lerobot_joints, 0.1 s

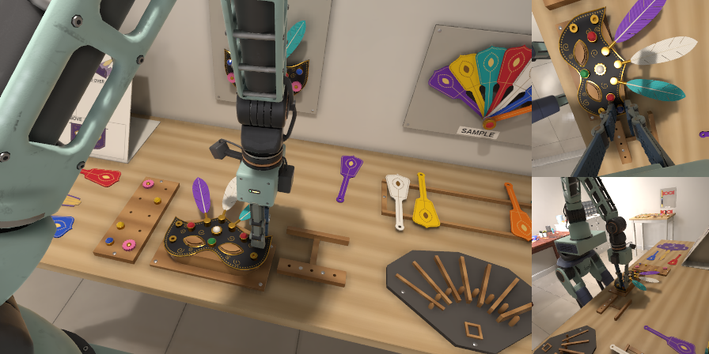R joints 37 38 20 120 -28 27 -85, 416 -141 59, -1 0 -100, 100 -2 -1, 20. Torso joints 361. Camera -31 -232 615, 73 14 -67, 21 -98 3
{"j1.pos": 36.6, "j2.pos": 37.9, "j3.pos": 19.6, "j4.pos": 120.1, "j5.pos": -27.9, "j6.pos": 26.7, "j7.pos": -84.6, "grip.pos": 14, "t1.pos": 361.1}

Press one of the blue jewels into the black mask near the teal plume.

{"j1.pos": 36.9, "j2.pos": 37.9, "j3.pos": 19.8, "j4.pos": 120.1, "j5.pos": -27.8, "j6.pos": 26.9, "j7.pos": -84.9, "grip.pos": 21, "t1.pos": 361.3}
